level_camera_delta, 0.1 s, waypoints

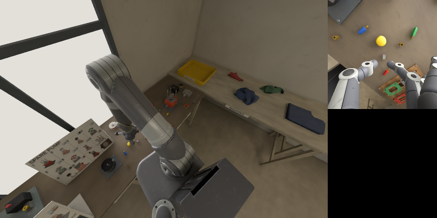R -252 874 346, -2 100 2, -13 -2 99, 24, tips 0 -25 176, 30 125 157, 0 23 178, -30 123 159. Base. Camera 1785, 0 80 60, 100 0 0

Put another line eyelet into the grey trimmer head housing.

R511532511501496499500t500500500i500500500m500500500r500503497 B500500500
